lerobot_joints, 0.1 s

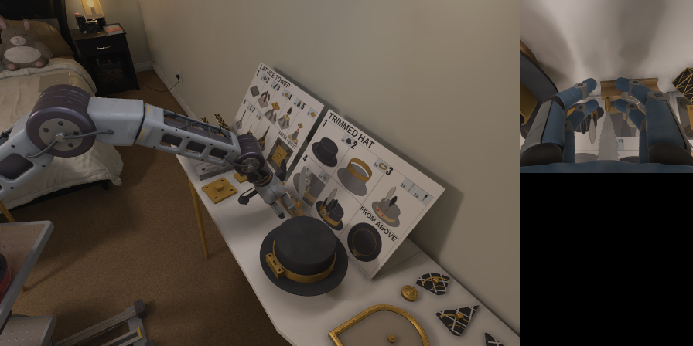R joints -12 54 67 6 35 -103, 1102 184 69, 40 14 -90, -35 93 -1, 26, tips 18 -21 147, 18 21 147, -18 21 147, -18 -21 147. Torso joints 334. Base. Camera 989 -468 764, 5 76 -65, 100 -8 -1
{"j1.pos": -12.0, "j2.pos": 53.8, "j3.pos": 66.7, "j4.pos": 5.8, "j5.pos": 34.5, "j6.pos": -102.9, "grip.pos": 21, "thumb_x.pos": 18.4, "thumb_y.pos": -21.1, "thumb_z.pos": 146.7, "index_x.pos": 18.4, "index_y.pos": 20.9, "index_z.pos": 146.6, "middle_x.pos": -18.4, "middle_y.pos": 20.7, "middle_z.pos": 146.7, "ring_x.pos": -18.4, "ring_y.pos": -21.1, "ring_z.pos": 146.9, "t1.pos": 333.9, "forward.pos": 0.0, "left.pos": 0.0, "turn_left.pos": 0.0}

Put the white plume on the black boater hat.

{"j1.pos": -12.2, "j2.pos": 55.4, "j3.pos": 64.0, "j4.pos": 5.3, "j5.pos": 35.3, "j6.pos": -102.1, "grip.pos": 21, "thumb_x.pos": 18.4, "thumb_y.pos": -21.2, "thumb_z.pos": 146.7, "index_x.pos": 18.4, "index_y.pos": 20.5, "index_z.pos": 147.3, "middle_x.pos": -18.4, "middle_y.pos": 21.0, "middle_z.pos": 146.8, "ring_x.pos": -18.4, "ring_y.pos": -21.1, "ring_z.pos": 147.1, "t1.pos": 333.9, "forward.pos": 0.1, "left.pos": 0.0, "turn_left.pos": 0.0}
